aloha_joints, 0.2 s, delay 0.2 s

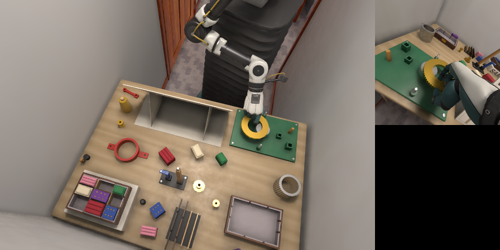R joints -37 14 118 -28 -65 87, 232 -369 60, 15 2 -99, 41 -91 5, 11, tips 16 29 106, 17 65 110, 6 45 63, -10 43 56, -22 42 50. Torso joints 447. Base. Camera 261 -930 953, -26 36 -90, 82 58 -1
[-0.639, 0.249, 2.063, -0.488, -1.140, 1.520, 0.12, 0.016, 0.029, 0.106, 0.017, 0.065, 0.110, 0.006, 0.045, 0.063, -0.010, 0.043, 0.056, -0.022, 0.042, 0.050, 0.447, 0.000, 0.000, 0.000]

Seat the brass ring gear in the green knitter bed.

[-0.637, 0.235, 2.038, -0.512, -1.114, 1.530, 0.00, 0.018, 0.052, 0.095, 0.024, 0.038, 0.087, 0.006, 0.045, 0.063, -0.010, 0.043, 0.056, -0.022, 0.042, 0.050, 0.447, 0.000, 0.000, 0.000]
